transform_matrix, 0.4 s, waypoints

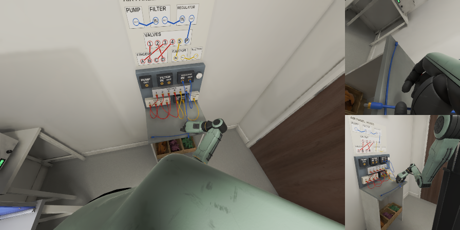R 145 -527 850, 29 -29 -91, 92 33 19, 11, tips 22 35 129, 24 77 131, 8 53 89, -13 48 80. Base. Head -65 52. Camera 61 -69 1625, 26 -56 -79, -91 -42 0
matrix: -0.253 0.924 0.287 0.145 0.898 0.334 -0.286 -0.527 -0.360 0.185 -0.914 0.850; gripper: 0.011; thumb: 0.022 0.035 0.129; index: 0.024 0.077 0.131; middle: 0.008 0.053 0.089; ring: -0.013 0.048 0.080
base: 0.000 0.000 0.000
head: -1.142 0.907

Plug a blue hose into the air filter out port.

matrix: -0.348 0.857 0.380 0.129 0.861 0.452 -0.233 -0.530 -0.372 0.245 -0.895 0.828
head: -1.141 0.907
